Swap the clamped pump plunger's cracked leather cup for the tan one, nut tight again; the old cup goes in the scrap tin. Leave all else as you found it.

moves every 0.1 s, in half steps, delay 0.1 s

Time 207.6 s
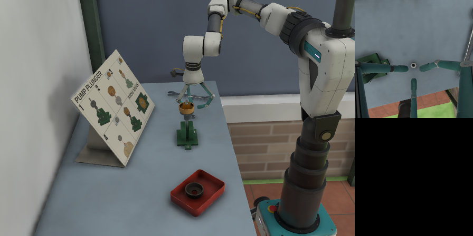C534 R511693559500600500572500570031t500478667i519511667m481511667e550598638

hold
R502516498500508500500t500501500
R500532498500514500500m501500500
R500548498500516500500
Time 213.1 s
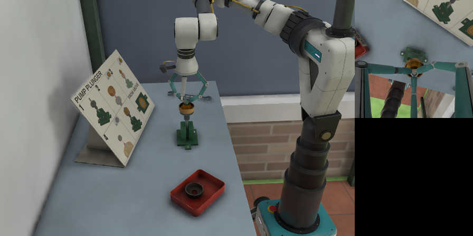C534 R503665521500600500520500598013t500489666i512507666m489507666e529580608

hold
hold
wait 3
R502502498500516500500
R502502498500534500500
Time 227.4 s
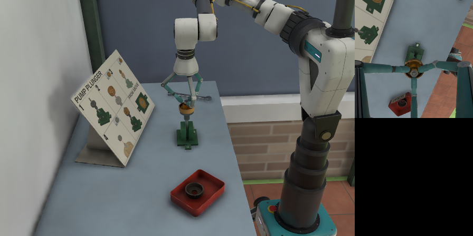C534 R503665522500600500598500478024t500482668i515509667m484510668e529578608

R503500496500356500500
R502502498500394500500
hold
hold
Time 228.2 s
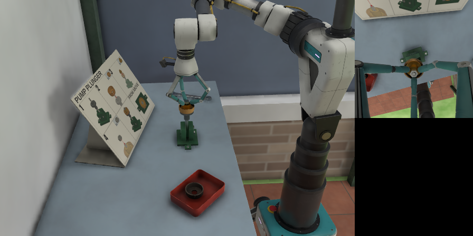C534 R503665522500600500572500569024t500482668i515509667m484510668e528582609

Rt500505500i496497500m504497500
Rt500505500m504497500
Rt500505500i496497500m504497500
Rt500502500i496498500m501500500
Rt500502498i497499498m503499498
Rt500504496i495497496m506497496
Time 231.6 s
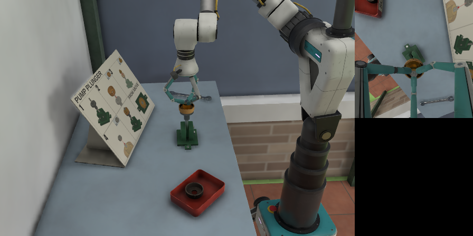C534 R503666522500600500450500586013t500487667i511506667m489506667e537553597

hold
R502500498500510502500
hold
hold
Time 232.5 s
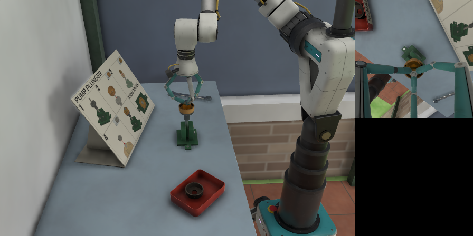C534 R503666522500600500475500597013t500487667i511506667m488507667e538551595

R502500498500410500500t500498500i502501500m499501500e489528522
R502500498502380500500t500498500i502501500m498502500
R502500498502362500500t500497500i503502500m497502500
R502500498500354500500t500497500i502501500e486542528
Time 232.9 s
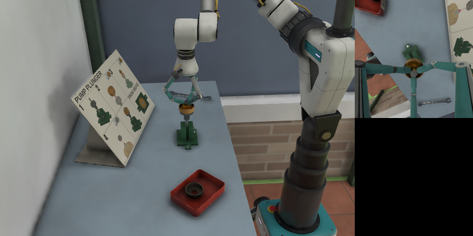C534 R503665522500600500445500584018t500485667i513508667m487507668e537554598

R502502498500350500500t500498500
R502502498500350500500i501500500
R502502498500348500500e489538522
R500500498500348500500
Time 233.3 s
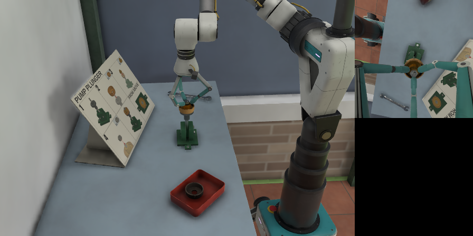C534 R503665522500600500400500509024t500482667i515509667m484509668e534561602

R502500498502348500500e492532519
R502500498502348500500
R502500498502348500500e493528515
R502502498500348500500
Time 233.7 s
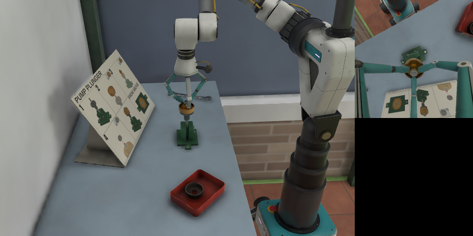C534 R503665522500600500426500433024t500482667i516509667m484509668e532567604

R502502498500348500500e495528515
R502502498500348500500
R502500498502348500500e494524509
R503500496500350500500
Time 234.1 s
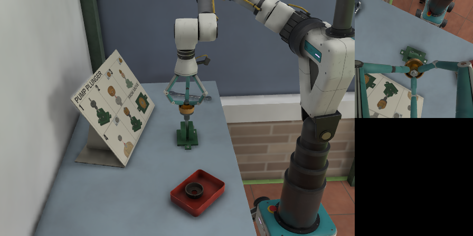C534 R503665522500600500500500400024t500482667i516509667m484509668e531571606

R502500498500350500500e496522509
R502502498500348500500
R500502498500348500500
R502502498502348500500e496526511
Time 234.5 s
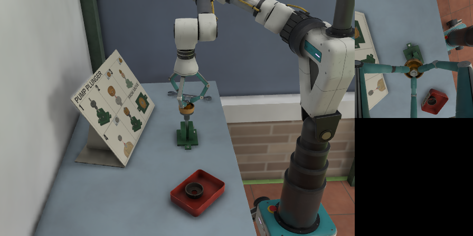C534 R503665522500600500574500432024t500482667i516509667m484509668e530575608

R502500498500348502500
R502500498500348502500e499516506
R502500498500348500500
R502502498502356500500
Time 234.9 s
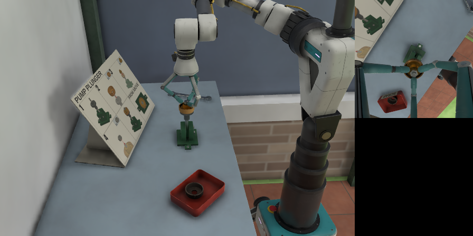C534 R503665522500600500600500509024t500482667i516509667m484509668e529579609

R502502498502394500500
hold
R502502498500474500500
hold
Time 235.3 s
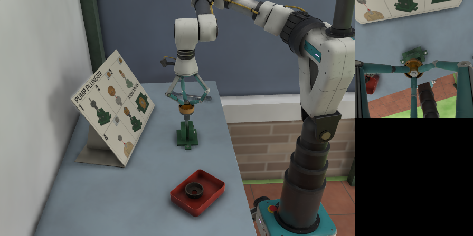C534 R503665522500600500575500566024t500482667i516509667m484509668e528582609

hold
hold
R503500496t500502500i498499500m503499499
Rt500504500i496498500m505497499
Rt500504501i496498500m505497500
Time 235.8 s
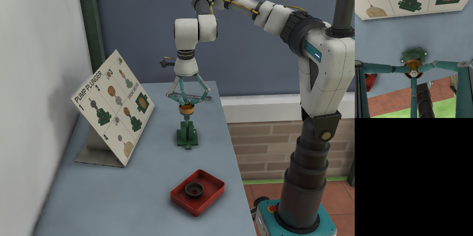C534 R503665522500600500572500569023t500482667i516509667m484509668e528582609

R502500498t500504500i496498500m504498500
Rt500505500i499500500m499500500
Rt500502500
Rt500502499i497498498m504498498
Rt500504497i494496496m508496496
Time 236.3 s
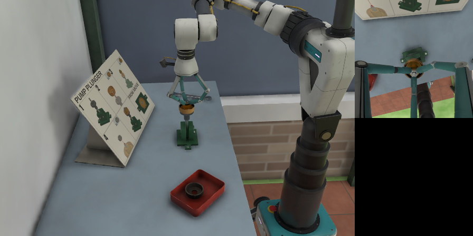C534 R503665522500600500572500569015t500487668i512507668m487507668e528582609

R502502498500508500500t500503497i495497497m507497497
R502502498500548500500m505497498e505488503
R502500498500594500500
R502500498500632502500e508476500
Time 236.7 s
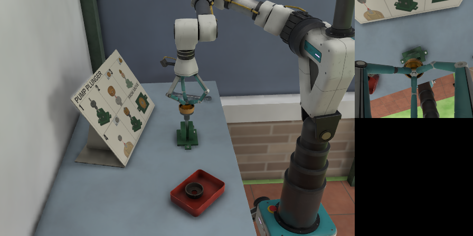C534 R503665522500600500577500564013t500487667i512506667m489507667e528582609

R502500498500648502500
R502500498500656502500t500504498i494498497m506497497e509474498
R502500498500658500500t500505498m506496497
R502500498500660500500i493497497e509474498
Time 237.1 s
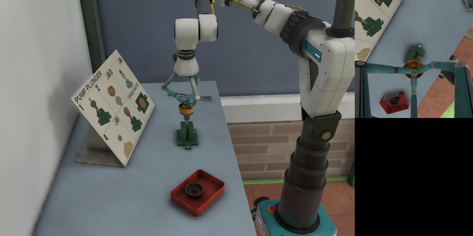C534 R503665522499600500599501484013t500487667i512506667m489507667e529578608

R502500498500660500500
R502500498500660500500m507496496e509472496
R502502498500660500500
R502502498500660500500e509474496
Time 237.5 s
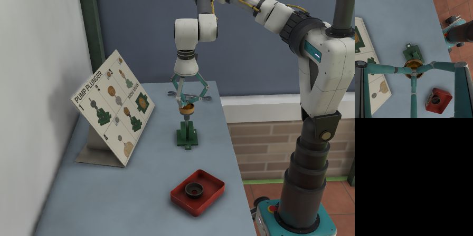C534 R503665522500600500560500420013t500488667i511506667m489506667e530575607

R502500498500660500500
R502500498500658500500e511470494
R502500498500658502500
R503500496500658502500e512466490
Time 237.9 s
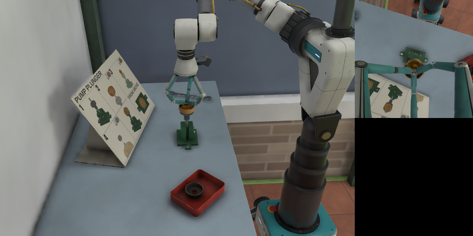C534 R503665522500600500467500406013t500488667i511506667m489506667e531570606

R502500498500660500500
R500502498500660500500e513466488
R500502498500660500500
R500500498500660500500e513464484
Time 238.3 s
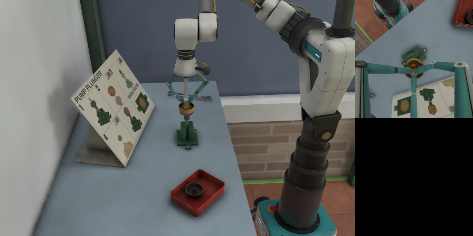C534 R503665522500600500411500454013t500488667i511506667m489506667e533565604

R500500498500660500500
R500500498500660502500e518456481
R502502498500660502500
R502500498500660500500e519454475
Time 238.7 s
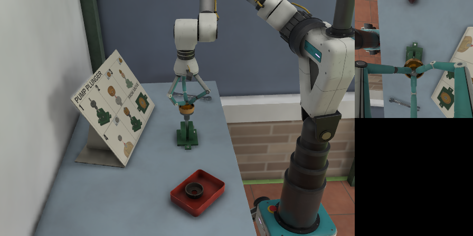C534 R503666522500600500413500549013t500487667i511506667m489506667e535559601

R502500498500652500500
R500500498500610500500
R502500498500564500500
hold
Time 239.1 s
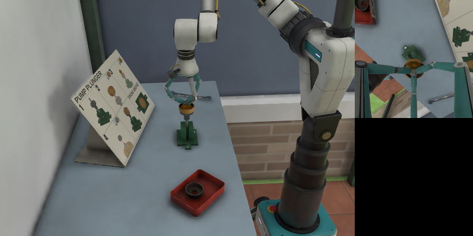C534 R503666522500600500469500595013t500487667i511506667m489506667e537552596

hold
hold
hold
R502500498500498500500t500504498i495498497m505498498
R502500498500492500500t500501499i498499499m502499499
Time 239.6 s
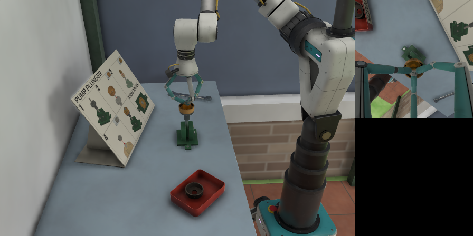C534 R503666522500600500476500597013t500487667i511506667m489506667e538552596

R502502498500472500500t500499500i501500500m499500500
R502502498500444500500t500498500i501501500m499501500
R502502498500410500500t500498500i502501500m499501500e492526521
R502502498500380500500t500498500i502501500m498502500
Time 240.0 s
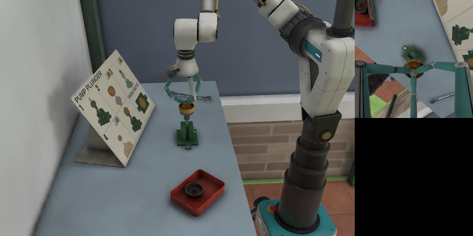C534 R503665522500600500464500593016t500486667i512507668m487507668e537553597

R502500498500362500500t500496500i503502500m497502500
R502500498500354500500t500497500e488540528
R500500498500350500500
R502500498500350500500e490534520
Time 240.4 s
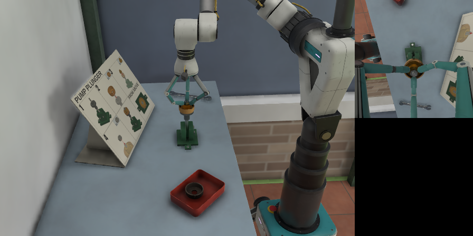C534 R503665522500600500413500549023t500482668i515509668m485509668e535559600

R502500498500348500500
R502500498500348500500
R502500498500348500500e492534521
R502500498500348500500
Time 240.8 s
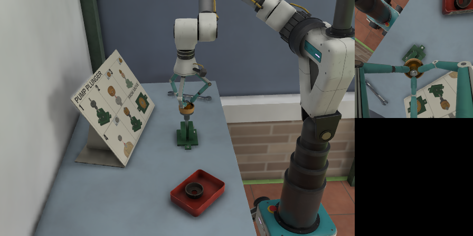C534 R503665522500600500405500468024t500482668i516509668m484509668e533565604

R503500496500348500500e493530515
R503500496500348502500
R502502498500348500500e495524513
R502502498500348500500
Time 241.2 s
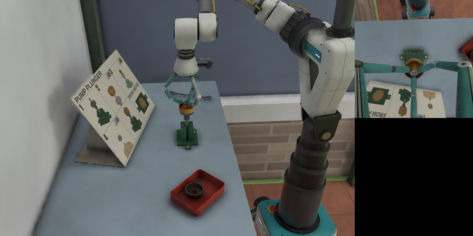C534 R503665522500600500460500409024t500482668i516509668m484509668e532570606

R502500498500348500500
R502502498500350502500e496526511
R502502498500350502500
R502500498500348502500
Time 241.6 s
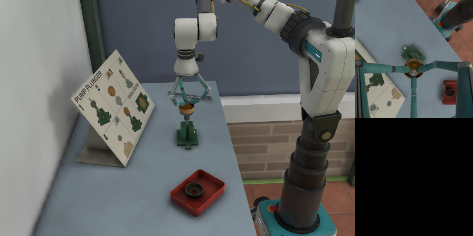C534 R503665522500600500540499408024t500482668i516509668m484509668e530574607

R503500496502348500500e494524507
R500502498502348500500
R500502498500348500500e496522507
R502502498500348500500
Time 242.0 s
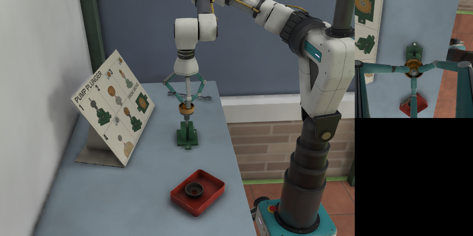C534 R503665522500600500595500468024t500482668i516509668m484509668e529578608

R502500498500348502500e500518510
R502502498500356502500
R502500498500394502500
hold
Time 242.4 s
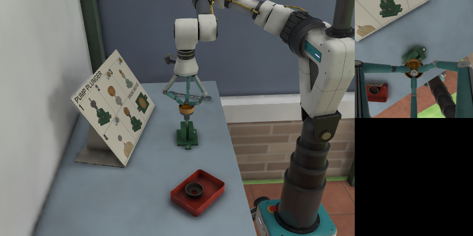C534 R503665522500600500588500548024t500482668i516509668m484509668e529581609

R502500498500474500500
hold
hold
R502502498
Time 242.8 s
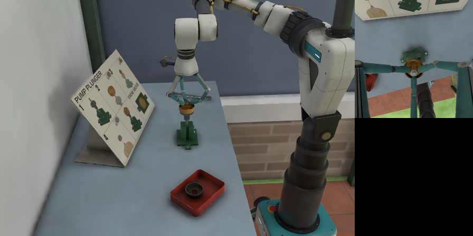C534 R503665522500600499572501569024t500482668i516509668m484509668e528583609

Rt500503500i498498500m503499500
Rt500505500i496497500m505498500
Rt500505500i496497500m504497500
Rt500505500i495498500m504497500
Rt500502500i499500500m500499500
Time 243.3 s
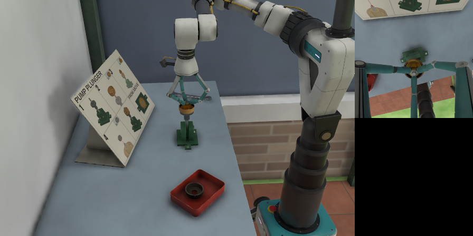C534 R503665522500600499572500569016t500486668i513507668m488507668e528583609

Rt500509494i489494493m511494493
Rt500517487i479488484m521488484
Rt500523481i472484477m528484477
R502500498500508500500t500517489i477486483m524486483
R502506498500546500500t500511494i480488486m521488486e502492498
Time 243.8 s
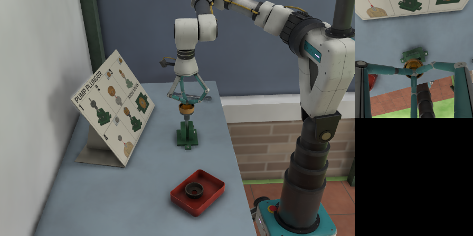C534 R503665522500600499572500569011t500491663i511507667m489507667e528583609

R504512499500590500500t500511495
R504514499500624500500e505482497
R502514498500640500500t500513493i477486483m524487483
R502514498500648498500t500515491i475485480m526486480
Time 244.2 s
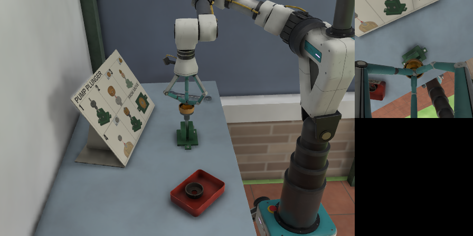C534 R503665522499600499589501546011t500491663i511507667m489507667e529581609

R503514496500650498500t500517490i472483478m529484478e504484499
R503512496500652498500e505482497
R503512496500652498500t500517491e505480495
R503512496500652498500i472484478e505480495
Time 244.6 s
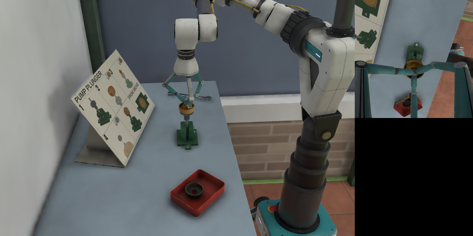C534 R503666522499600499595500469011t500491663i511507666m489507667e530578608

R503512496500652498500e505480495
R503512496500652498500t500516492m529485477e506478493
R503512496500650498500
R503512496500650498500
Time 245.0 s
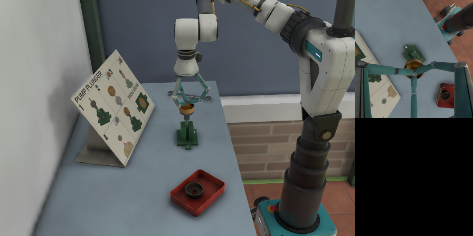C534 R503666522499600499542500409011t500491663i511507666m489507667e530574607

R501512496500652498500e506480493
R501512496500652498500e508476493
R501512496500652500500e508474491
R501512496500652500500e508476491
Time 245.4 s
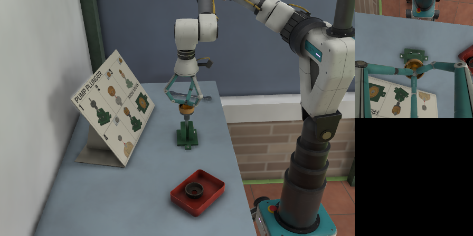C534 R504666522500600500452500412011t500491663i511507666m489507667e531570606

R501512496500650500500t500515493i472484476m530486476e508476491
R501512496500640500500e508478491
R500512498500628500500e508478491
R500512498500612500500e508480493
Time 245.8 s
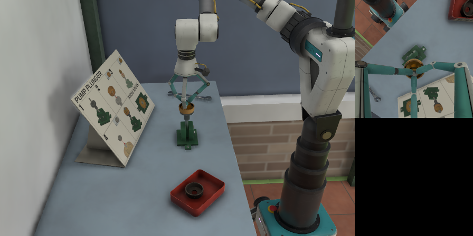C534 R504666522499600500403499474011t500491663i511507666m489507667e532565603

R500512498500598500500e508482493
R500512498500582500500t500515494i471484476e507486497
R500512498500570500500e505490497
R500512498500556500500e504492499
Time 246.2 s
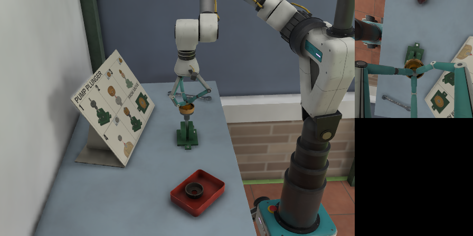C534 R504666522499600500403499525011t500491663i511507666m489507666e534562602

R500512498500544500500t500514495m531486475e504492499
R500512498500538500500
R500512498500534498500
R500512500500532498500
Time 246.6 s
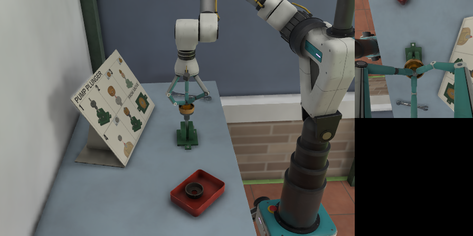C534 R504666522499600500416500555011t500491663i511507667m489507667e534560601

R500512500500532500500
R500512500500532500500t500513496i471484474m531487474
R500512500500532500500
R500512500500532500500
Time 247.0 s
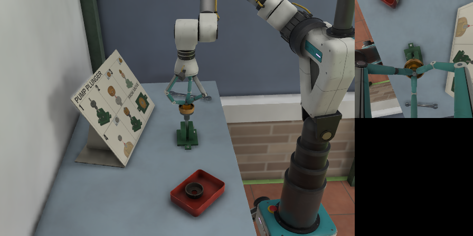C534 R504666522500600499427500568011t500491663i511507667m489507667e535559601

R500512500502532500500
R500512500502532500500e504490493
R500512500502532498500t500512497i470484474m532487474
R500512500500534498500
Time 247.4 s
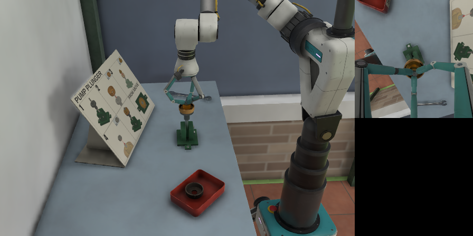C534 R504666521499600499440500580011t500491663i511507666m489507667e535558600

R500512500500534500500
R500512500500534500500
R500512500502530500500
R500512500502522498500
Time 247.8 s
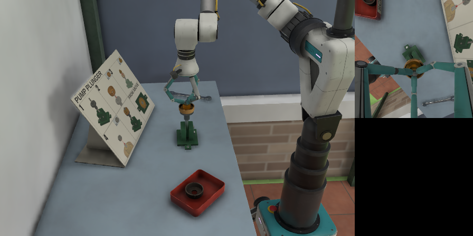C534 R503666521500600499455501589011t500491663i511507667m489507667e536557599

R500512500502514498500t500511498i470484473m532487473
hold
hold
hold
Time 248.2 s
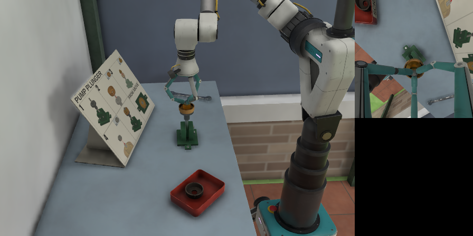C534 R504666522500600499463501593011t500491663i511507667m489508667e536556599

hold
R500502498500500500500
hold
Ri469485471m532486472
hold
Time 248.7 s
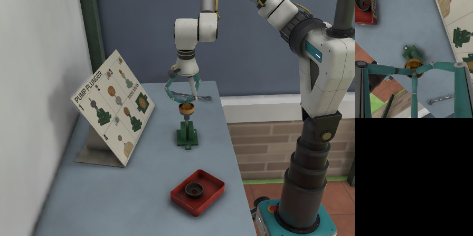C534 R503665522500600499463501593011t500490665i511506667m490508666e536556599

hold
hold
R503502496500500500500t500513495i470486474m530485473
hold
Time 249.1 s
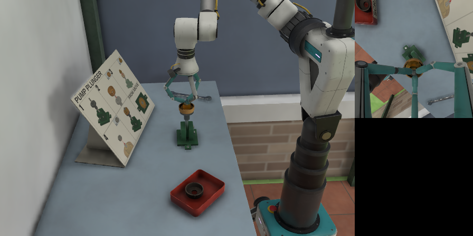C534 R503665522500600499463501593011t500490666i511506666m491508666e536556599

hold
hold
R502500498500500500500i469486473
hold
hold
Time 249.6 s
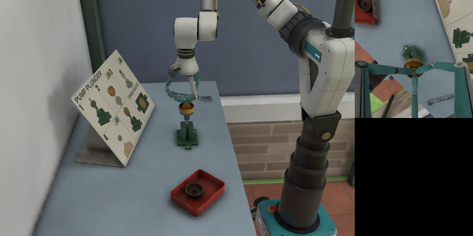C534 R503665522500600498463502593011t500490666i511506666m491509666e537556600

R503502496
Rt500510496i477490482m522488482
R503510496504502501500t500503499i492496496m507496496
R503516496506504501500t500499500i500500501m500500501
Rt500498500i501500500m499501500
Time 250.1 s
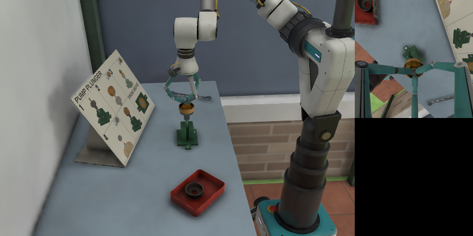C534 R503665522500600498462502593011t500489666i511506666m491509666e537556600

Rt500497500i502501500m498501500
Rt500496501i502501500m498501500
Rt500493501i505503500m494502500
Rt500485502i512507501m487505501
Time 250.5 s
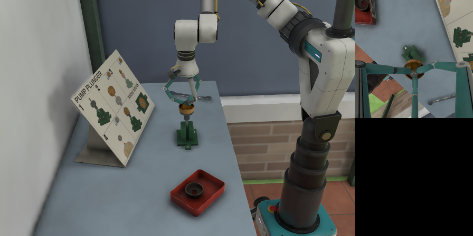C534 R503666521500600500464500593016t500487665i513507666m489510666e536556598

R502506498t500479503i515509502m483506502
Rt500488501
Rt500497501i503502501m496501501
Rt500501500i499499500m501499500
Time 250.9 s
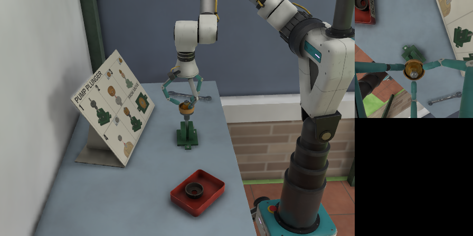C534 R503667522500600500464500593051t500469667i528516668m472516668e536556598

Rm503499500
hold
R502496498
R502478498500498500500
R502458498500494500500
R508436500500488500500
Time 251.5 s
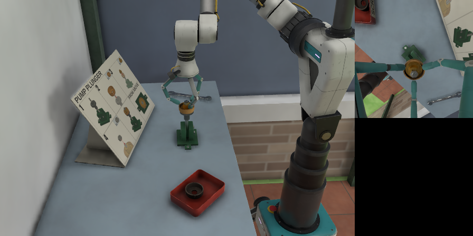C534 R503666522500600500464500593047t500470668i526515668m475515668e536556598

R516422503500482500500
R527416508500474500500e537474528
R536414512502468500500
R546416514502464500500
